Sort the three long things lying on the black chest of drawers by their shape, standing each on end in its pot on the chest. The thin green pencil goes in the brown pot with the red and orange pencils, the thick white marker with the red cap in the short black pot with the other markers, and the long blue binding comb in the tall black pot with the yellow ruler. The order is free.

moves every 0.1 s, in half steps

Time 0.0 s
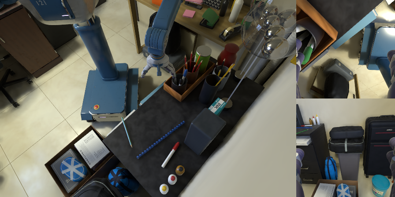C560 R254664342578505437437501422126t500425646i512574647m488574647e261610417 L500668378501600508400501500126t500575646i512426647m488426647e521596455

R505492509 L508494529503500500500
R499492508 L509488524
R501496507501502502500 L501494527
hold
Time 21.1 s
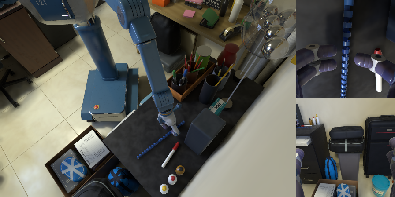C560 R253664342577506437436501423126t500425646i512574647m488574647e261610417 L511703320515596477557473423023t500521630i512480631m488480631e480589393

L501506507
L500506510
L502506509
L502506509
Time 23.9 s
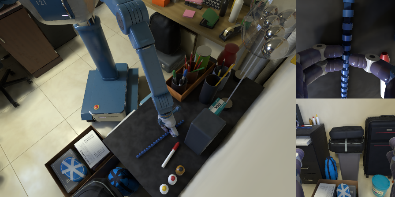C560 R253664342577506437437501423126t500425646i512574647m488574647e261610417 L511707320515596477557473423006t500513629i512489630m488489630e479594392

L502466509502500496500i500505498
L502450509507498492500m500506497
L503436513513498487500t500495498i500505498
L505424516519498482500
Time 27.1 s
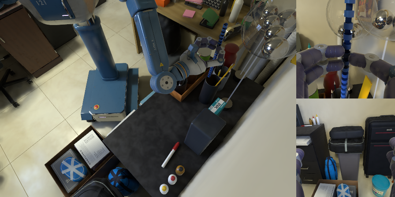C560 R253664342577506437436501423126t500425646i512574647m488574647e261610417 L551611362582493556557502418005t500513630i512490630m488491631e482570399

hold
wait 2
R505492509e513520487 Le480544472
Re508518488 Lm500506496e480546475
R503490507e507518489 L500494510e481548477
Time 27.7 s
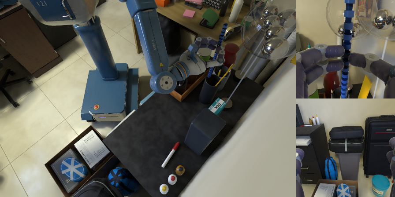C560 R253664343577506437436501423126t500425646i512574647m488574647e261609417 L551611362582493556557502418005t500513630i512490630m488491631e482571400

Re507520489 Le481550477
Re505520491 Le481552477
Re505520491 Le481554477
R501492507e504520492 Le481556477
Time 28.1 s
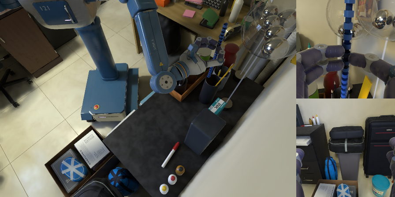C560 R253664342577506437436501423126t500425646i512574647m488574647e258608420 L551611362582493556557503418005t500513630i512490630m488491630e482573401

Re503522495 Le481558477
Re502524496 Le482558478
Re503524495 Le480560478
R502490509e503524497 Le480560475
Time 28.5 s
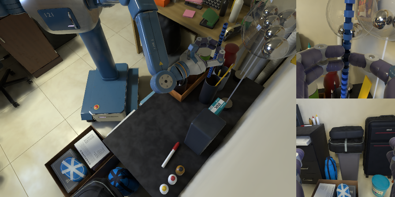C560 R253664342577506437436501423126t500425646i512574647m488574647e255610426 L551611362582493556557502418005t500513630i512490630m488491630e482578404

Re503526497 Le480560475
Re503528495 Le480560475
R502492512e503528495 Le479562473
Re505528493 L499498508e479562473
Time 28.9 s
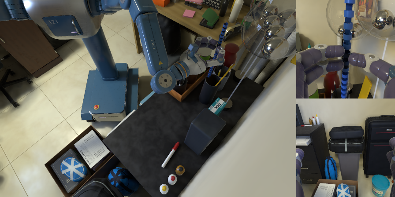C560 R253664342577506437436501423126t500425646i512574647m488574647e253614433 L551611363582493556557502418005t500513630i512490630m488491630e482583406

Re505528491 Le479562471
R502492512e507526489 Le479562471
R503492513e507524487 Le479558471
Re507520484 Le479556468
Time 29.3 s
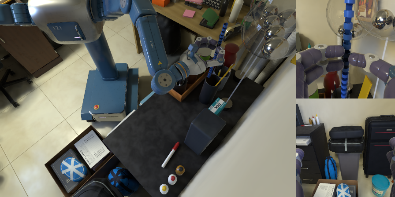C560 R253664342577506437437501423126t500425646i512574647m488574647e251621440 L551611363582493556557503418005t500513630i512490630m488491630e482589408

Re508514478 L499498508e481554467
Re510508474 Le481550467
R504492515500500500500e510504471 Le482548465
Re511498468
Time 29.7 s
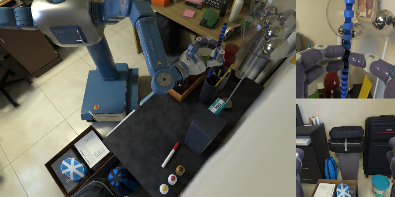C560 R253664342577506437437501423126t500425646i512574647m488574647e250626443 L551611362582493556557502418005t500513630i512490630m488491630e481592409

R505492516
hold
hold
L502502509
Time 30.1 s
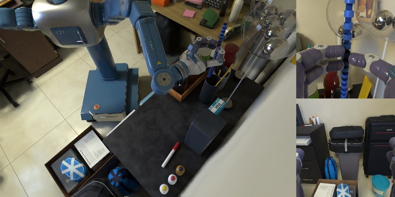C560 R253664342577506437437501423126t500425646i512574647m488574647e250627444 L551611362582493556557502418005t500513630i512490630m488491630e481593409

L502508509t500495497m500505497
L502516509499500498500i500503499
L505534509t500496498m500504498
L506550508499500498500
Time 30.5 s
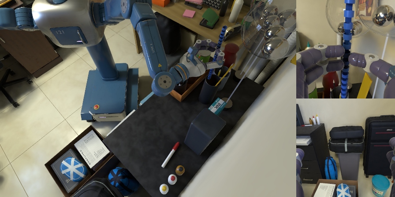C560 R253664342577506437437501423126t500425646i512574647m488574647e250626444 L551615363582493556556502417005t500513630i512491630m488491630e482594408

L508564509t500497498i500502499
L506572511m500503498
L506578513
L506578513
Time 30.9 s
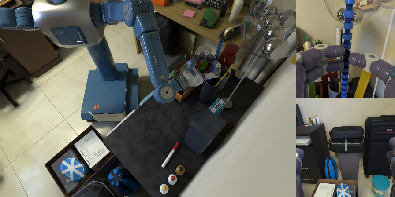C560 R253664342577506437437501423126t500425646i512574647m488574647e250626444 L553630363583493556556501417005t500513630i512491630m488491630e483600405

L506576513
L504572512
L503564510
L502554509500500500500
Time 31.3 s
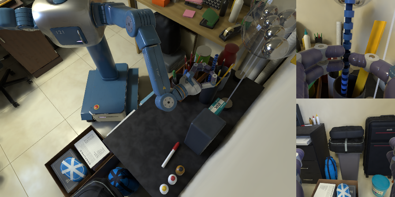C560 R253664342577506437437501423126t500425646i512574647m488574647e250626444 L554647364582492556556501417005t500513630i512491630m488491630e484608401

L498542507500500497500
L497534505502500496500
L497522505
L498510507502500499500
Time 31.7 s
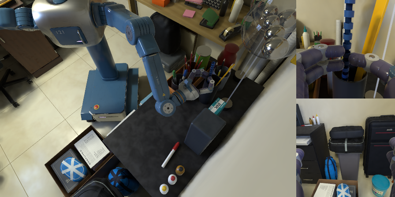C560 R253664342577506437437501423126t500425646i512574647m488574647e250626444 L554655363582490556556501417005t500513630i512491630m488491630e483614398

L499502508
hold
hold
hold
Lt500499499i500501499m500501499
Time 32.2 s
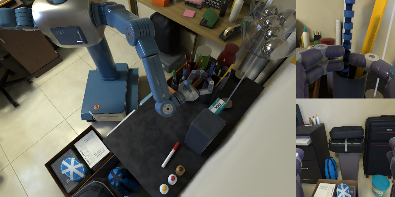C560 R253664342577506437437501423126t500425646i512574647m488574647e250626444 L553656363583490556556501417005t500513630i512491630m488491630e482615398

L499496508t500499500i500501500m500501500
L493494503t500502500i500498500m500498500
L482492497t500505500i500495500m500495500
L466490486495498504500t500510499i500489500m500489500
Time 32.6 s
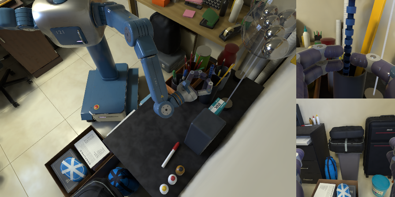C560 R253664342577506437437501423126t500425646i512574647m488574647e250626444 L551655362582490556556501417010t500516630i512488630m488488630e481615397

L453492476490498510500t500507499
L444494468483500517500
L442498462476502522500
L442502462473502524500
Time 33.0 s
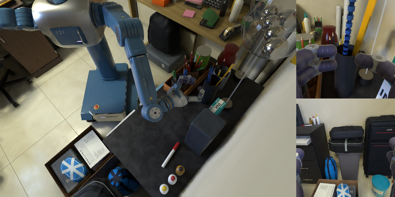C560 R253664342577506437437501423126t500425646i512574647m488574647e250626444 L539656353583509555556497417024t500522629i512480630m488480630e473611394

L443510464473502527500
L447516466473504527500
L446520464473504527500
L447524466473502524500
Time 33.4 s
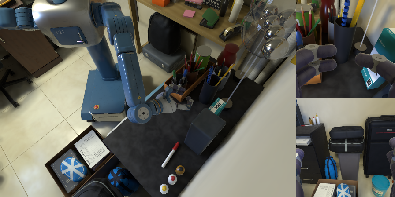C560 R253664342577506437437501423126t500425646i512574647m488574647e250627444 L527661343580535549555491417024t500522629i512480630m488480630e465607392

L448528467472502525500
L452528466472502525500
L457528465472500525500
L462532466472498525500
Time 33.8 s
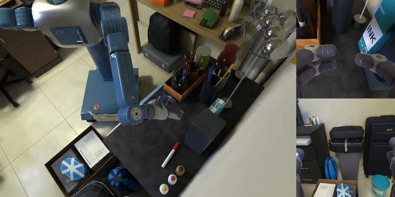C560 R253664342577506437437501423126t500425646i512574647m488574647e250627444 L518667335573555540556485419024t500522629i512480630m488480630e461607391

L467532468472498525500
L473532470472500525500
L480534472472498525500
L486534476472498525500
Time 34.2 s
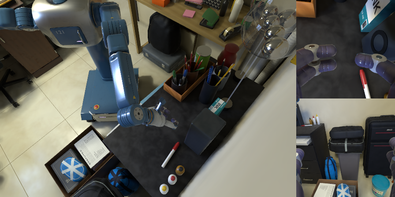C560 R253664342577506437437501423126t500425646i512574647m488574647e250626444 L511676324559577526561479424024t500522629i512480630m488480630e461609390

L490536475470498527500
L496532475472498525500
L500532477472496525500
L502532478470496524500
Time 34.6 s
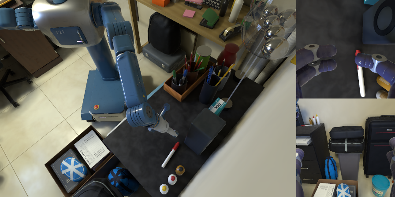C560 R253664342577506437437501423126t500425646i512574647m488574647e250627444 L510684315542590509567476430024t500522629i512480630m488480630e464611390

L507532479470496524500
L509532480470498524500
L515534483470498524500
L517536483470496524500
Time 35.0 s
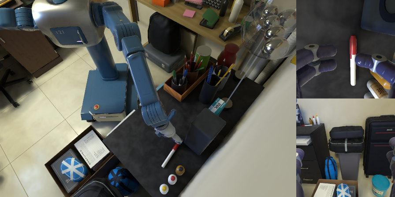C560 R253664342577506437437501423126t500425646i512574647m488574647e250627444 L512692307526596490573474437024t500522629i512480630m488480630e471614391

L518534488473496524500
L516530495477498519500
L514524499480498516500
L508516507486498511500
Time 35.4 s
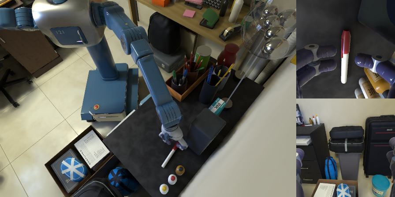C560 R253664342577506437437501423126t500425646i512574647m488574647e250626444 L515699302513596476578475442024t500522629i512480630m488480630e476621392

L503510513492500506500
L500502516
L498498517497498500500
hold
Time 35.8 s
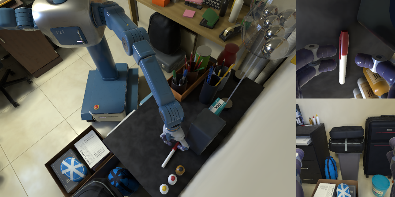C560 R253664342577506437437501423126t500425646i512574647m488574647e250626444 L516700301511596473578475443024t500522629i512480630m488480630e478622393

hold
hold
hold
L495500517500500500500i500499500m500499500
L494504518
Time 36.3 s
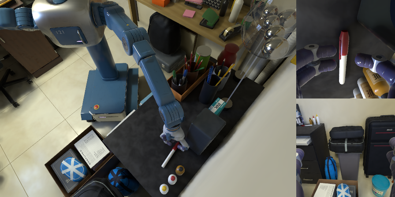C560 R253664342577506437437501423126t500425646i512574647m488574647e250626444 L516700301510596473578475443025t500522629i512480630m488480630e478622393

L494508518
L495508517
L495508517
L494506515
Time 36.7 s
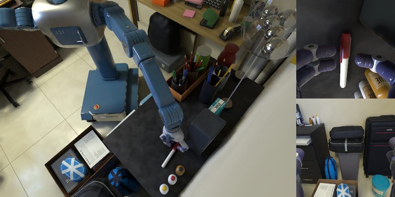C560 R253664342577506437437501423126t500425646i512574647m488574647e250627444 L516703301511596473578475443025t500522629i512479631m488479631e477624392

L494508518
L493508521
L495506519
L495506519
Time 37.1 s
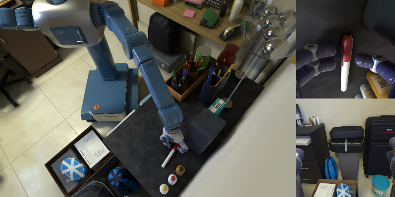C560 R253664342577506437437501423126t500425646i512574647m488574647e250626444 L516705301511596473578475443025t500522629i512479631m488479631e477626391

L495508519
L495508522500500500500
L495506522
L496494521496498498500
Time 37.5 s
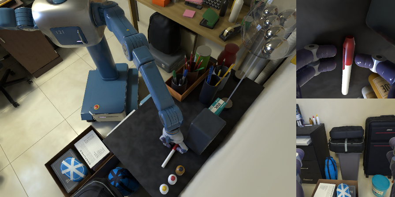C560 R253664342577506437437501423126t500425646i512574647m488574647e250626444 L515707301510596473578475442025t500522629i512480629m488479631e477628391

L496494521499498498500
hold
hold
L495496519499500498500
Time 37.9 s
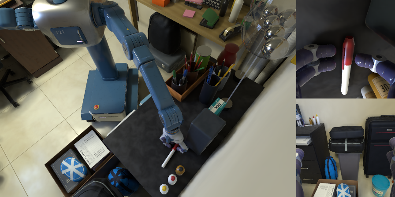C560 R253664342577506437437501423126t500425646i512574647m488574647e250626444 L516707301511596473578475443025t500522629i512479630m488479631e477627391

hold
L495496519500500500500t500495500i500504501m500505500
hold
L493498521i500505500m500505500
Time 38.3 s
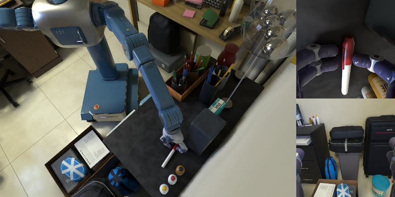C560 R253664342577506437437501423126t500425646i512574647m488574647e250627444 L515707301510596473578475442018t500518629i512483631m488483631e477628391

Lt500497500i500505500m500505500
L495498522500498500500i500505500m500505500
L496498521t500498500i500505500m500505500
Lt500497500i500505500m500505500
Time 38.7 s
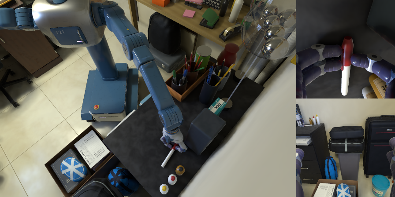C560 R253664342577506437437501423126t500425646i512574647m488574647e250626444 L515707301510596474578476442010t500516629i512488630m488488631e477627391

L495498519t500496500i500505500m500505500
Lt500501500i500499500m500505500
Lt500499499i500501499m500501499
Lt500497497i500502498m500502497
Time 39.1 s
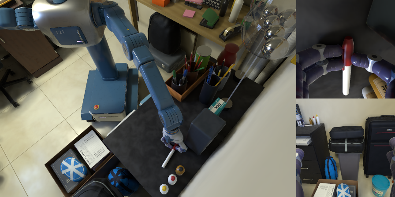C560 R253664342577506437437501423126t500425646i512574647m488574647e250626444 L515707301510596474578476442009t500516630i512488630m488490631e477628391

Lt500494497i500504498m500503497
L493490521500500500500t500493496i500505498m500504497
L493482521t500493497m500505498
L492474522503500495500i500505498
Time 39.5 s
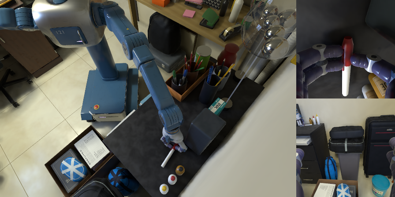C560 R253664342577506437437501423126t500425646i512574647m488574647e250627444 L515705301510596474578476442008t500515629i512489630m488490631e477627391

L490468526507500489500m500505497
L485464533510500484500t500493496i500506498m500506497
L479460540514500479500
L473456550519500472500
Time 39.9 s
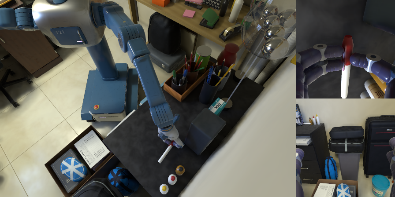C560 R253664342577506437437501423126t500425646i512574647m488574647e250626444 L512698305522596482574471439007t500515629i512490630m488490631e474617392

L471454559522500470500
L473452563523502468500
L480450562525502467500
L486448562525500464500
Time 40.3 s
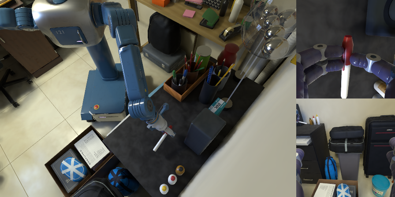C560 R253664342577506437437501423126t500425646i512574647m488574647e250626444 L507688317544590496565466432007t500515629i512490631m488490631e468602395

L489448566526500466500
L493450565526500469500
L497452564526500469500
L503452567526500469500
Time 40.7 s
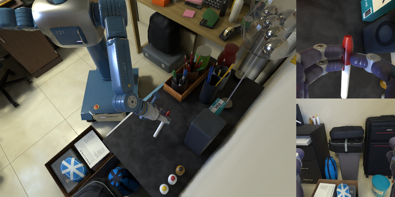C560 R253664342577506437437501423126t500425646i512574647m488574647e250626444 L506677329563577510556464425007t500515629i512490631m488490631e462594398

L507450569529500469500
L512450570530498471500
L518450570531498472500
L522450572530496473500
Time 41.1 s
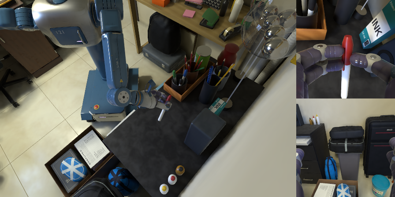C560 R253664342577506437437501422126t500425646i512574647m488574647e250626444 L509667343577559524548470418007t500515630i512490631m488490631e459588401

L524450571531496475500
L524448571534494475500
L522450569535494477500
L521450571534494478500
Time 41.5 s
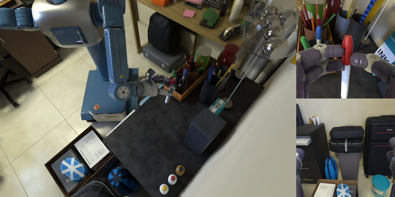C560 R253664342577506437437501422126t500425646i512574647m488574647e250626443 L514656358585537537546482413007t500515630i512490631m488490631e461585405

L517450569534492478500
L510448567535492480500
L505452560533492481500
L501458553529494482500
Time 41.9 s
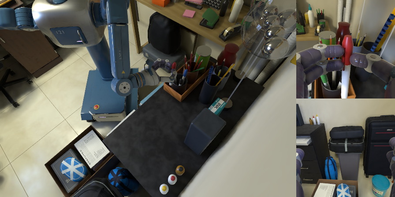C560 R253664342577506437437501422126t500425646i512574647m488574647e250626443 L516645371587515547548496413007t500515630i512490631m488490631e465583409

L499468544522496485500
L499476531514498489500
L499486521509498492500
hold
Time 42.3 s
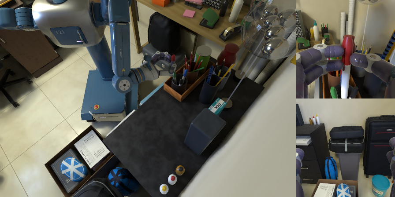C560 R253664342577506437437501423126t500425646i512574647m488574647e250626443 L515641376587505549549501413007t500515630i512490631m488490631e467582411

L501498507503498497500
hold
hold
hold
L501496504
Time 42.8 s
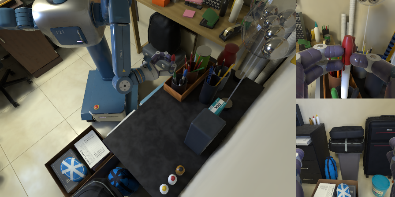C560 R253664342577506437437501423126t500425646i512574647m488574647e250626444 L515641376587503549549501413007t500515630i512490631m488490631e467582410

L503498503t500494497i500504498
L503500503500504497500t500495498i500503499m500505497
L504504502505508493500t500496498
L506506498511512491500i500502499m500504497
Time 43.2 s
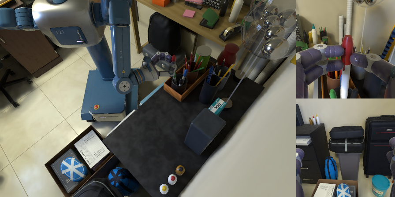C560 R253664342577506437437501423126t500425646i512574647m488574647e250626444 L516642375589499546546502411007t500515630i512490631m488490631e467583410

L510522497512512490500
L511544501509512492500m500504498
L511564507506508495500t500497498
L509570508i500501500
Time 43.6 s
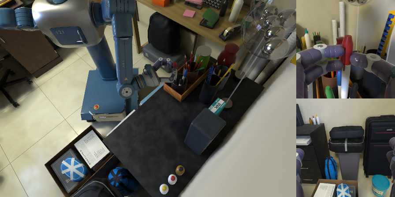C560 R253664342577506437437501423126t500425646i512574647m488574647e250626444 L518652375592492539540506408007t500515630i512490631m488490631e468589405

L508570509m500503498
L507570512
L506566511
L505558509501500502500
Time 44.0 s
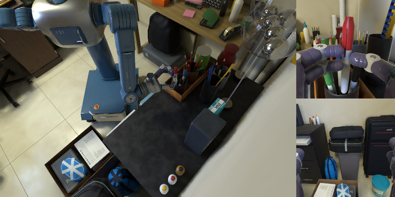C560 R253664342577506437437501423126t500425646i512574647m488574647e250626444 L519667376592492539540506408005t500513629i512490631m488492629e468599397

L502550506503500500500t500497498i500503498m500503499
L500538503505500496500
L498526501503500495500t500496501i500505500m500503502
L500510503
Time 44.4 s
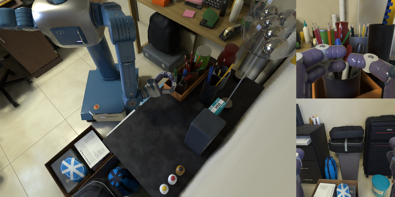C560 R253664342577506437437501423126t500425646i512574647m488574647e250627444 L519675376591488539540508409000t500510628i512493630m488494630e467607392

L501500504
Lt500496501
L498498504t500499499i500501499m500501499
L500498503t500498499i500502499m500503499
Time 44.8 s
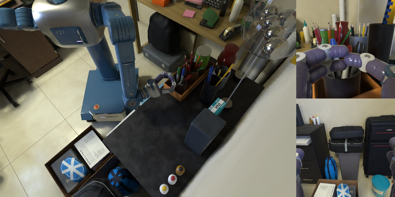C560 R253664342577506437437501423126t500425646i512574647m488574647e250626444 L519675376591489539540508409000t500507629i512496630m488495631e466608392

Li500503499
hold
hold
Li500501500
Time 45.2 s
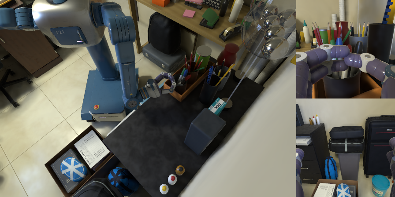C560 R253664342577506437437501423126t500425646i512574647m488574647e250626444 L519675376591489539540507409000t500507629i512497630m488497630e466608392

Lm500500499
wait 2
Lt500502500i500497500m500497500
L501498504499500498500t500509501i500489501m500489501
L495498504500500500500t500514501i500487500m500484501
